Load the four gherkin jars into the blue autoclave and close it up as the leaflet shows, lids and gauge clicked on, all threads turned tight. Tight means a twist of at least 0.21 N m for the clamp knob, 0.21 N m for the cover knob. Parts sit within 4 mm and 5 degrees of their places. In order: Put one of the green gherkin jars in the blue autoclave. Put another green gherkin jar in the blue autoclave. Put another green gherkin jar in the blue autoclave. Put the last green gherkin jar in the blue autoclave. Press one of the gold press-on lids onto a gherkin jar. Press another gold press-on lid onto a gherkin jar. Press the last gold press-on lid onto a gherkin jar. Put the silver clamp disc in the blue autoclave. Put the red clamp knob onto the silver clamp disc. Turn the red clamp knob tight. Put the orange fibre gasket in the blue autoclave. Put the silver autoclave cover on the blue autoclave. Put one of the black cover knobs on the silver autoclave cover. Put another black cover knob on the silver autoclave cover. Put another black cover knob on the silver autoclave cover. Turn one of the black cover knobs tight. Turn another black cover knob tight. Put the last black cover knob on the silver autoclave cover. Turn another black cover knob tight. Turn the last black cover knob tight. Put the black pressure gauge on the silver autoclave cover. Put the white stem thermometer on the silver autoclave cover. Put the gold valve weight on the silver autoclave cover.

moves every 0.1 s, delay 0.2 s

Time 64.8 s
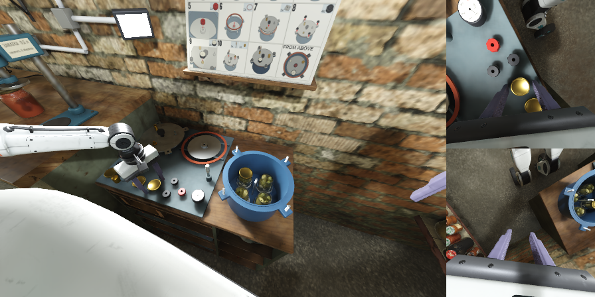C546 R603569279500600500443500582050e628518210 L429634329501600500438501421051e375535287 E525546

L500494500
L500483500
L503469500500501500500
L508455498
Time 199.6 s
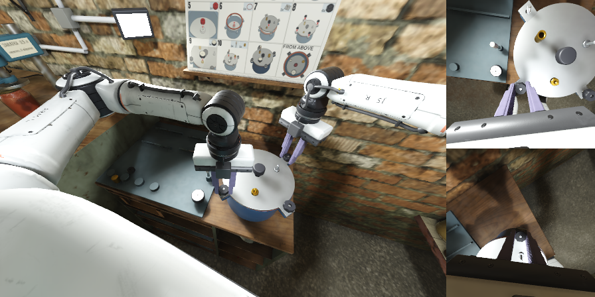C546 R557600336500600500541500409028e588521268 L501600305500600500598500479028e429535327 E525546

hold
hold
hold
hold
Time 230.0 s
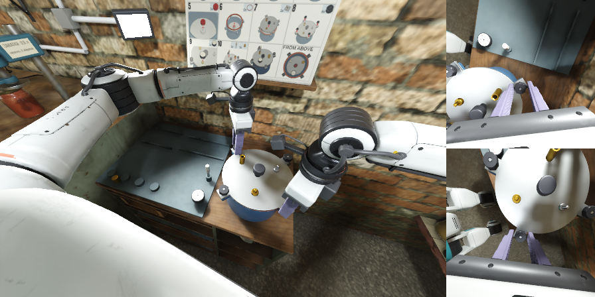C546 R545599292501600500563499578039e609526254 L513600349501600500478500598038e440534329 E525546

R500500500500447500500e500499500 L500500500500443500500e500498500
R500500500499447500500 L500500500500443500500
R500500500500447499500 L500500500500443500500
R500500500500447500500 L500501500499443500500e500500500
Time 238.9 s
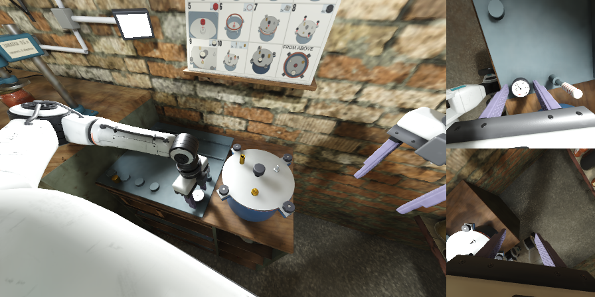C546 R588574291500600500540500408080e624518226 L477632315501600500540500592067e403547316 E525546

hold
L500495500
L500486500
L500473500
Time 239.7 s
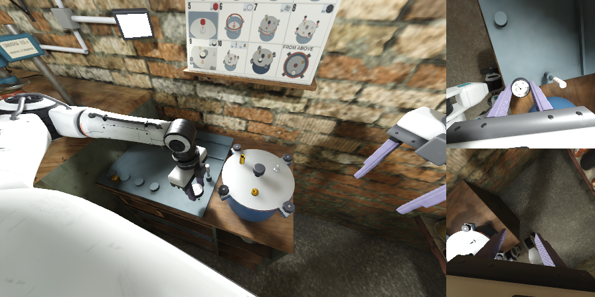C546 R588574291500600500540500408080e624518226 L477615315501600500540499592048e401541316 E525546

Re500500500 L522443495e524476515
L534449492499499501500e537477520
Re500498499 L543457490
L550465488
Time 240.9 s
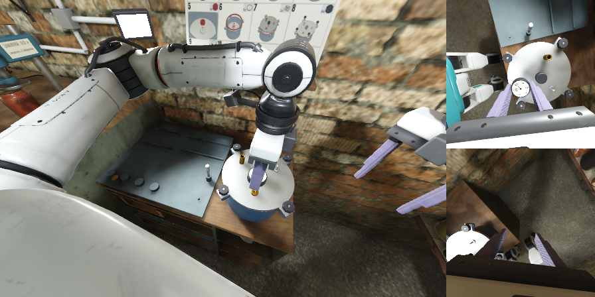C546 R588574291500600500540500408080e624517226 L524585304500600500538500593048e453525328 E525546

L500509500500500500500
L500504500
hold
hold
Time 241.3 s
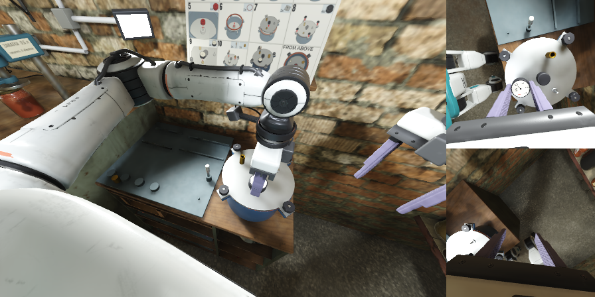C546 R588574291500600500540500408080e624517226 L524590304500600500538500593048e453528328 E525546

L499502500
L499504499
L499507499
L500510500
L500512501
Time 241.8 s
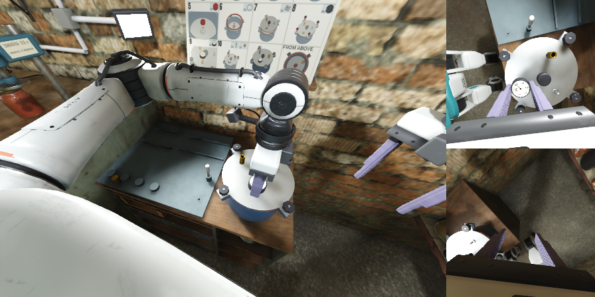C546 R588574291500600500540500408080e624518226 L524591304500600500538500593048e453529328 E525546

L500513500500499500500
L500513500
L499516500
L499517500
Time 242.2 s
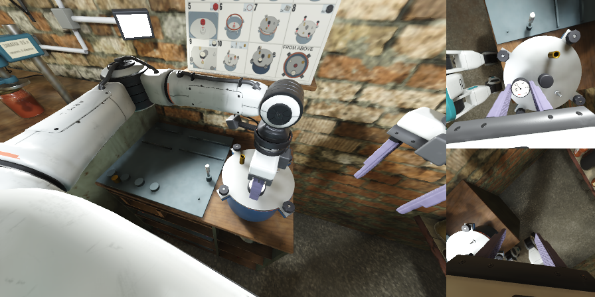C546 R588574291500600500540500408080e624518227 L524595304500600500538500593048e453531328 E525546

hold
hold
hold
L499509500
L499502500500500501513
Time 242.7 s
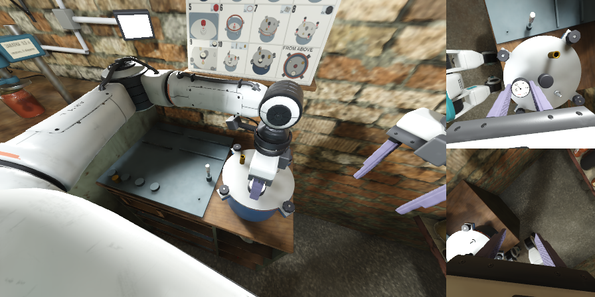C546 R588574291500600500540500408080e625518227 L524595305501600500537499593048e453531329 E525546

L499500500
hold
hold
L500497500
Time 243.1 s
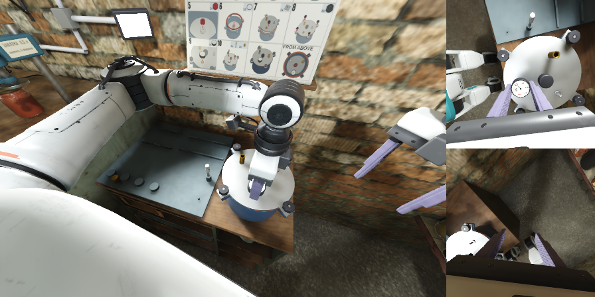C546 R588574291500600500540500408080e624517226 L524595304500600500537500593058e453530328 E525546

L498485502500499500500
L494474506500497500475e492484500
L480478517500493500500e476487501
L467490528500488500500e460496501
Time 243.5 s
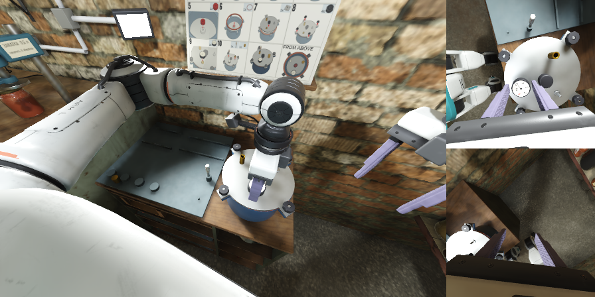C546 R588574291500600500540500408080e624517226 L523591305500600500536500593061e451527328 E525546

L456505536499484500500e448506499
L451515541499483500500e445510495
L450519542500482501500e445510491
L451520541501482501500
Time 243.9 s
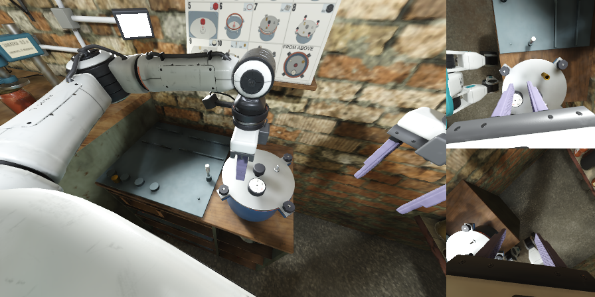C546 R588574291500600500540500408080e624517226 L508588317501600499518500598036e430528327 E525546

L457527537501484501500
L466533529500488501500
L480531517500493500500
L491524507501497500500
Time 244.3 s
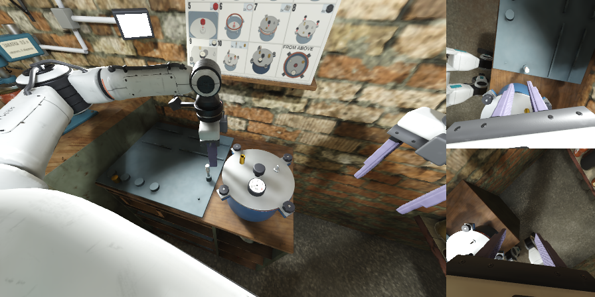C546 R588574291500600500540500408080e624517226 L490597333500600500495500600036e415532323 E525546

L498515502
L500508500
hold
hold
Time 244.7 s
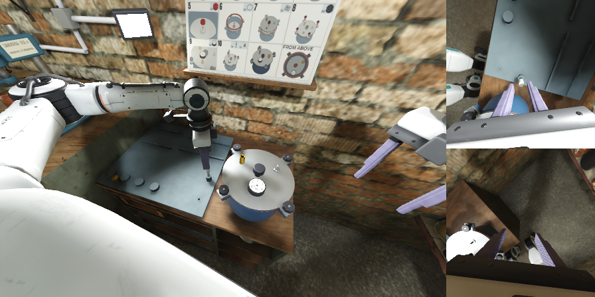C546 R588574291500600500540500408080e624517226 L484608337500600500488500599036e411537321 E525546

hold
hold
L501512501
L502523501
L501524501499500500500
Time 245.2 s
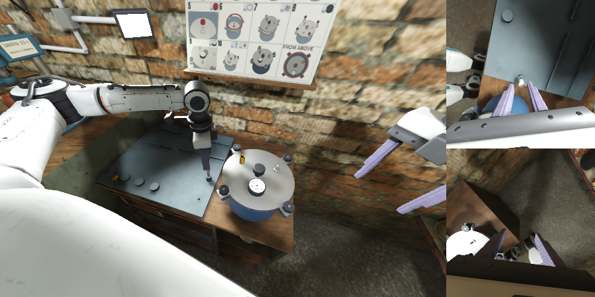C546 R588574291500600500540500408080e624517226 L484609337500600500489500599036e411538321 E525546

L500519501e503503501
L500513500e503501501
L501506500
hold
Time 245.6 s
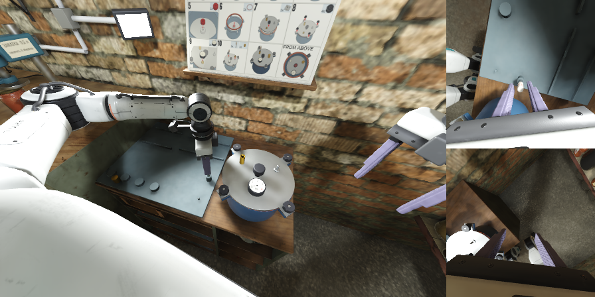C546 R588574291500600500540500408080e624517226 L485618338500600499489501599036e412540322 E525546

hold
hold
hold
hold
L500500500500500500471
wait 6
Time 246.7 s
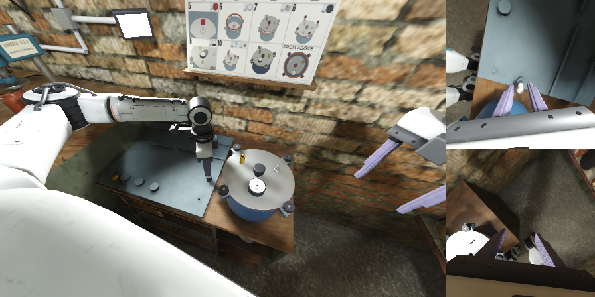C546 R588574291500600500540500408080e624517226 L485619338500600499489501599036e412540322 E525546

hold
hold
hold
L500495500
L500487500
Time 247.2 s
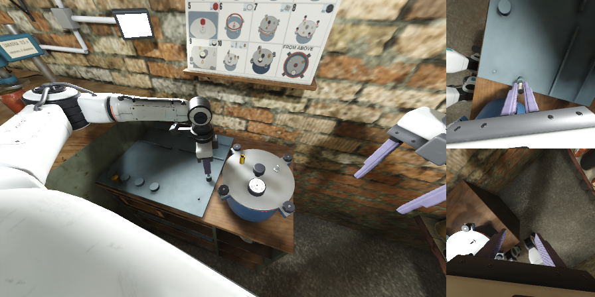C546 R588574291500600500540500408080e624517226 L485619338500600499489501599014e412540322 E525546

L500480500
L500478500
L500474500
L500470500
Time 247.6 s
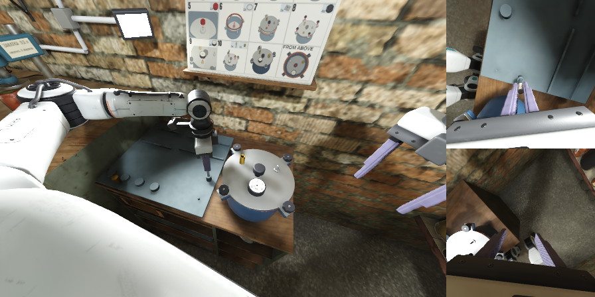C546 R588574291500600500540500408080e624517226 L485612338500600500489500599014e412538322 E525546

L501462500
L504453499
L516450497e516477506
L533456495500499501500
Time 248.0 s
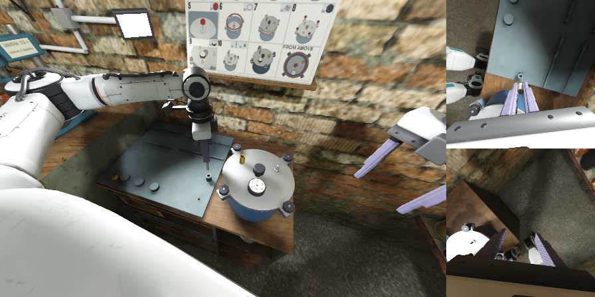C546 R588574291500600500540500408080e624517226 L486595337501600500488500599014e412532322 E525546

L546462494
L552464493500499500500
L549468493
L541475494501499499500
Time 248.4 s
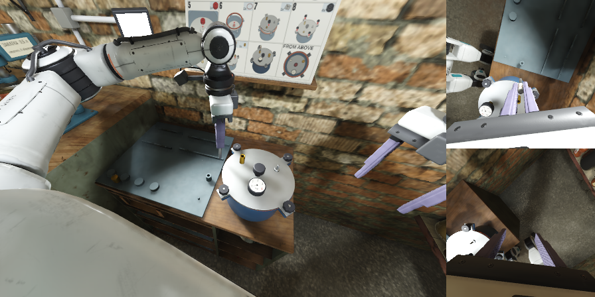C546 R588574291500600500540500408080e624517226 L503577335499600499487500599014e430522327 E525546

L529488497
L515503499
L506510500
L502509500
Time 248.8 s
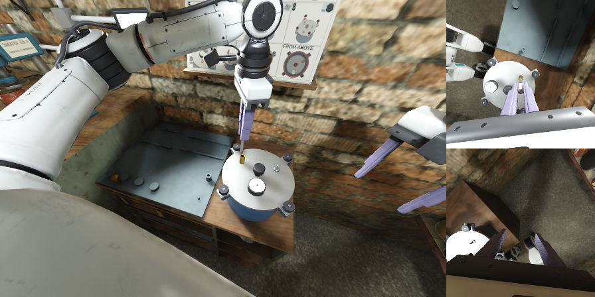C546 R588574291500600500540500408080e624517226 L516570333500600500486500599014e442519327 E525546

hold
L499501500
hold
hold
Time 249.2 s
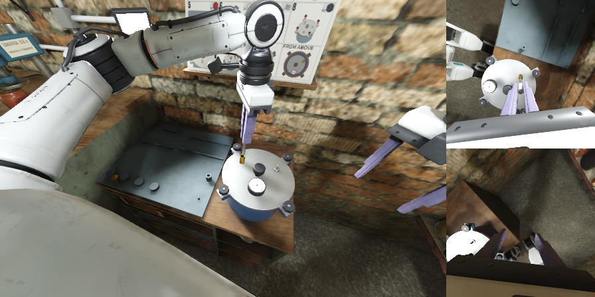C546 R588574291500600500540500408080e624517226 L517573333500600500486500599014e443520328 E525546

hold
L500501500
L500503500
L500505500
L499506500
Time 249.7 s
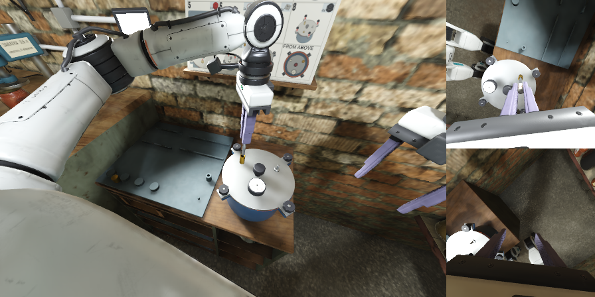C546 R588574291500600500540500408080e624517226 L517574333500600500486500599014e443521328 E525546

L499506500
L500505500
L500505501
L500506500e499498500
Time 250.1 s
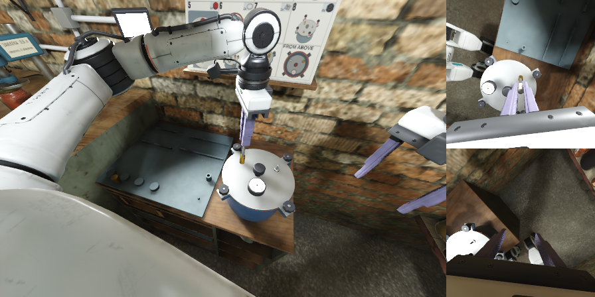C546 R588574291500600500540500408080e624517226 L517576333500600500486500599014e443522328 E525546

L500506500e499498500
L500505500e499501500
L500506500
L500505500
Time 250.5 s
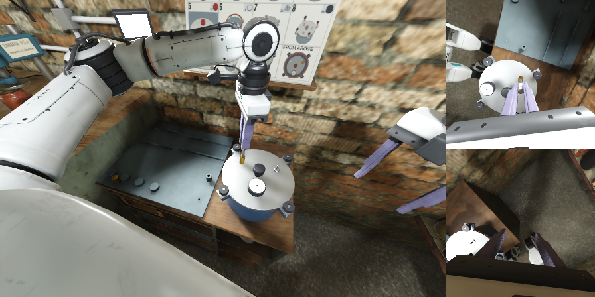C546 R588574291500600500540500408080e624517226 L517579333500600500486500599014e442522328 E525546

L500505500
L500506500
L500506500
L500506500
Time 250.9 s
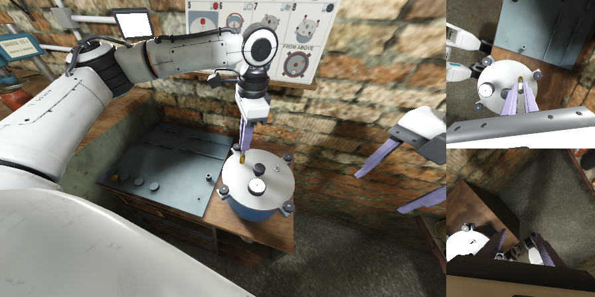C546 R588574291500600500540500408080e624517226 L517581333500600500486500599014e442523328 E525546

L500506500
hold
L500501500
hold
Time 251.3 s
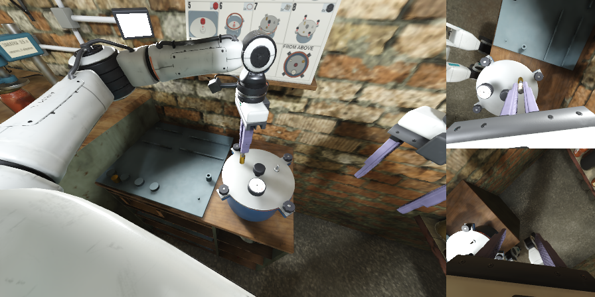C546 R588574291500600500540500408080e624517226 L517584333500600500486500599014e442525328 E525546

hold
L500501500499500500513
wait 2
L500501500
hold
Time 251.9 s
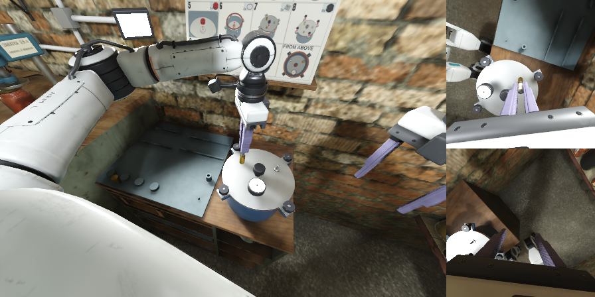C546 R588574291500600500540500408080e624517226 L517584333500600500486500599014e442525328 E525546

hold
L500495500
L500483500
L496472500500500500517
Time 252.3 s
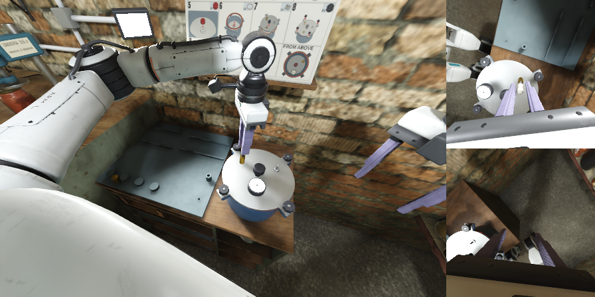C546 R588574291500600500540500408080e624517226 L517584333500600499486501599027e442525328 E525546

L486470500
L472477501500499500500
L457496501500498500500
L446512502500497500500e448506492
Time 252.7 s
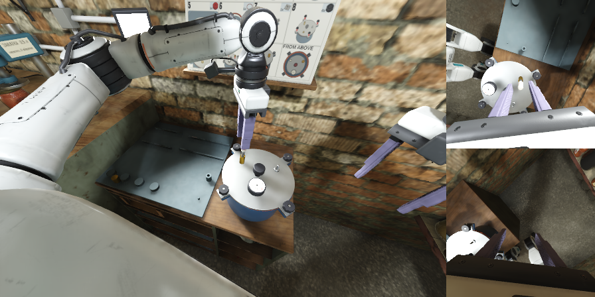C546 R588574291500600500540500408080e624517226 L514574333500600500486500599044e440521328 E525546

L441520501500496501500
R500500500 L441521501500497501500
L441521501499497501500
L440521501499497500500
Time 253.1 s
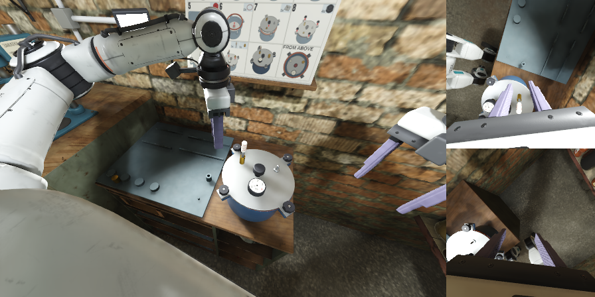C546 R588574291500600500540500408080e624518226 L489578334500600500481500598044e413525322 E525546

L440521501500497500500
L440521501500497501500
L441521502500496501500
L441521501500496501500
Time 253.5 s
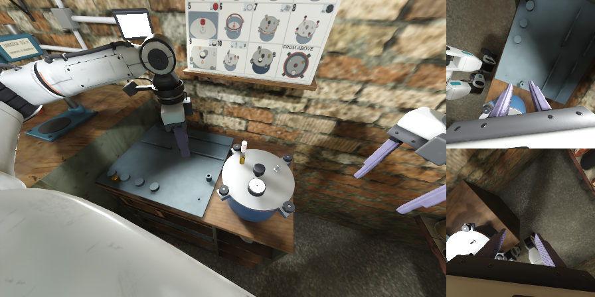C546 R588574291500600500540500408080e624518226 L466586334501600500478500597044e395530312 E525546

L440521501500497501500
L440521501500497501500
L440521502500497501500
L441521502500497500500
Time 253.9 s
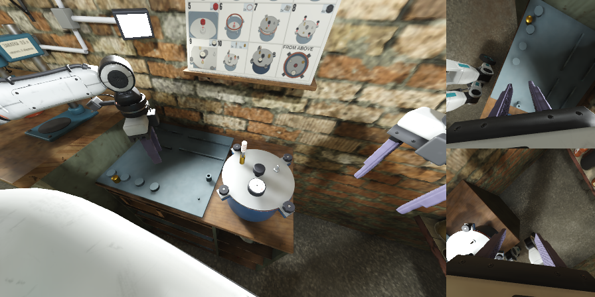C546 R588574291500600500540500408080e624518226 L437597335500600500472500596044e375533288 E525546

L441521501500497500500e485501464
L440521501500497501500e489502469
L441521502501496501500e492499473
L445524501e495498480
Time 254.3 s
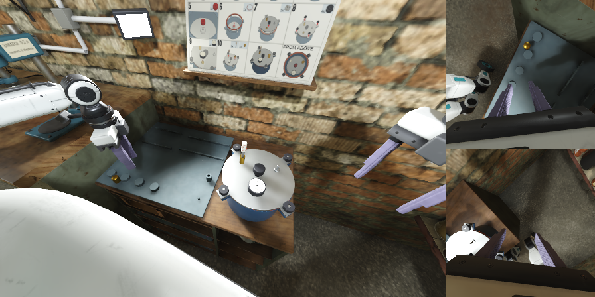C546 R588574291500600500540500408080e624517226 L411605335501600499468501595044e369532272 E525546

L456532500500498501500e497500491
L470535501500498501500
L484528501
L495518500
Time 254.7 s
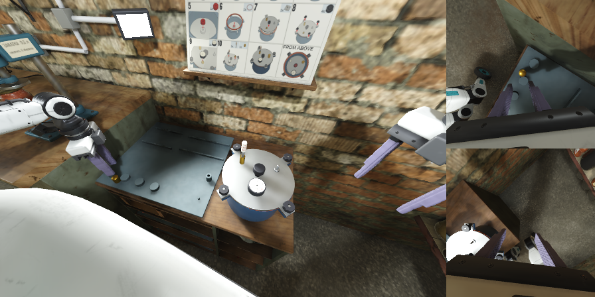C546 R588574291500600500540500408080e624517226 L390618336500600499464501593044e368533267 E525546

L500510500
L500505500
hold
hold
